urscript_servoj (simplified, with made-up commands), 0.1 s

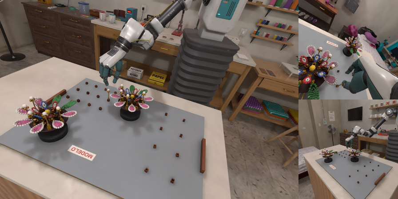R joints 10 39 96 13 -74 42, 479 -503 129, 4 -2 -100, 79 -61 5, 12, tips 15 28 125, 15 66 126, 7 44 74, -10 41 65, -21 39 59. Torso joints 459. Base. Camera 1015 -361 475, -80 5 -60, -7 98 16
servoj([0.1662, 0.6733, 1.6816, 0.2279, -1.2933, 0.7397])
rq_move(223)
set_thumb([0.015, 0.028, 0.125])
set_index([0.015, 0.066, 0.126])
set_middle([0.007, 0.044, 0.074])
set_ring([-0.010, 0.041, 0.065])
set_little([-0.021, 0.039, 0.059])
set_torso([0.459])
set_base([0.000, 0.000, 0.0000])

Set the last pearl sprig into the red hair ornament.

servoj([0.0916, 0.6985, 1.6539, 0.2369, -1.1970, 0.7591])
set_thumb([0.015, 0.029, 0.125])
set_index([0.015, 0.065, 0.126])
set_little([-0.021, 0.039, 0.060])
set_base([0.000, 0.000, 0.0001])
